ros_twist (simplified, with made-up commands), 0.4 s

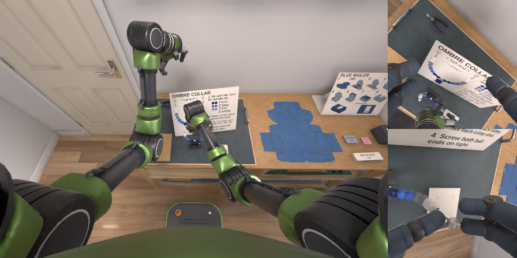R 543 -64 983, 16 -56 -81, 22 -78 58, 13, tips 0 -16 129, 12 14 131, -12 15 131. L 665 97 1328, 41 7 -91, 56 -81 18, 72, tips 0 45 145, 12 -43 147, -12 -44 146. Base. Camera 102 2 1769, 50 0 -87, 1 -100 0

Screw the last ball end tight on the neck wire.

right_twist: {linear: {x: -0.001, y: 0.017, z: 0.002}, angular: {x: 0.01, y: 0.00, z: 2.06}}
right_gripper: {position: 0.013}
right_thumb: {thumb_x: 0.000, thumb_y: 0.000, thumb_z: 0.000}
right_index: {index_x: 0.000, index_y: 0.000, index_z: 0.000}
right_middle: {middle_x: 0.000, middle_y: 0.000, middle_z: 0.000}
left_twist: {linear: {x: 0.000, y: 0.000, z: 0.000}, angular: {x: 0.00, y: 0.00, z: 0.00}}
left_gripper: {position: 0.072}
left_thumb: {thumb_x: 0.000, thumb_y: 0.000, thumb_z: 0.000}
left_index: {index_x: 0.000, index_y: 0.000, index_z: 0.000}
left_middle: {middle_x: 0.000, middle_y: 0.000, middle_z: 0.000}
cmd_vel: {linear: {x: 0.000, y: 0.000}, angular: {z: 0.000}}
